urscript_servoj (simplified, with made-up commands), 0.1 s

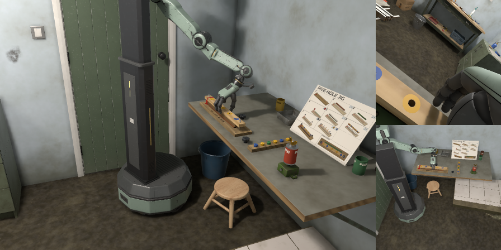R joints 73 45 25 -28 -98 132, 140 -555 70, -1 5 -100, -93 38 3, 57, tips 19 18 148, 30 94 150, 8 95 149, -13 48 80. Torso joints 813. Base. Camera -1307 -1752 854, 62 66 -43, 73 -68 2
servoj([1.2728, 0.7847, 0.4417, -0.4826, -1.7039, 2.2970])
rq_move(129)
set_thumb([0.019, 0.018, 0.148])
set_index([0.030, 0.094, 0.150])
set_middle([0.008, 0.095, 0.149])
set_ring([-0.013, 0.048, 0.080])
set_torso([0.813])
set_base([0.000, 0.000, 0.0000])

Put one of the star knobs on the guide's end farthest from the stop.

servoj([1.2729, 0.7373, 0.5793, -0.4900, -1.7831, 2.2545])
rq_move(130)
set_thumb([0.019, 0.019, 0.148])
set_base([0.000, 0.000, -0.0002])
